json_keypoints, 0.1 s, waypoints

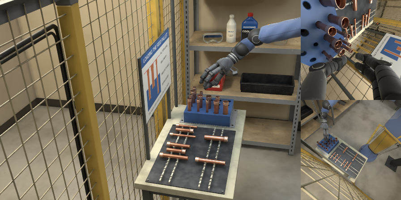R 864 -491 196, 46 68 -57, 0 64 77, 22, tips 0 -23 176, 15 22 178, -15 22 178. Base. Camera 140 1022 976, 52 -72 -46, -83 -55 -7
{"arm": {"points": [808.4, -572.2, 264.4, 864.1, -504.4, 179.9, 864.0, -477.2, 212.2], "thumb": [0.0, -22.9, 176.4], "index": [15.2, 21.9, 177.9], "middle": [-15.2, 21.6, 177.8]}, "base": [0.0, 0.0, 0.000]}

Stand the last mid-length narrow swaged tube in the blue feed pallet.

{"arm": {"points": [813.0, -540.3, 279.8, 870.4, -483.9, 188.4, 856.3, -450.7, 209.6], "thumb": [0.0, -22.1, 176.4], "index": [15.2, 21.1, 177.8], "middle": [-15.2, 21.6, 177.9]}, "base": [-0.1, 0.0, -0.001]}
